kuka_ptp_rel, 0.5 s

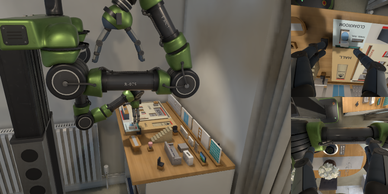R joints 4 80 131 3 109 -2, 243 -239 1493, 0 0 -100, 100 0 0, 126, tips 0 -75 146, 12 74 147, -12 74 147. L joints 9 -6 125 -41 -105 -115, 397 344 962, 2 1 -100, 0 100 1, 70, tips 0 45 145, 12 -43 146, -12 -43 147. Torso joints 688. Base. Camera 168 -936 1636, 21 90 -37, 97 -22 1

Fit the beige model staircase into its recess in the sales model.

R: PTP_REL {A1 0.02, A2 0.11, A3 0.11, A4 0.01, A5 -0.18, A6 -0.02}
L: PTP_REL {A1 -11.90, A2 11.30, A3 -12.66, A4 -2.12, A5 -3.68, A6 10.02}
L: GRIP(71.6)
